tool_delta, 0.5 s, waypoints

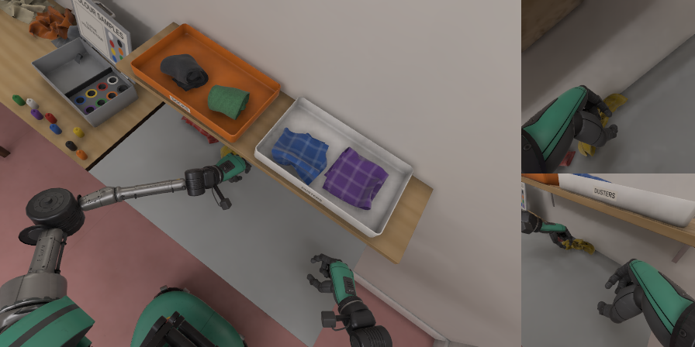R 230 774 63, -41 88 25, 27 -14 95, 16, tips 15 25 124, 15 68 125, 6 43 74, -10 40 66, -22 39 59. L 39 883 378, 29 94 18, -68 34 -65, 7, tips 16 -31 123, 16 -63 124, 6 -43 74, -10 -40 65, -21 -40 59. Base. Camera 978, 10 91 40, 99 -11 0

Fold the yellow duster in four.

R500500500500500500501t500500500i500500500m500501501r500500500l500500500 L511441550516495489504t499503501i499498501m500500500r500500501l500500501 B500500500
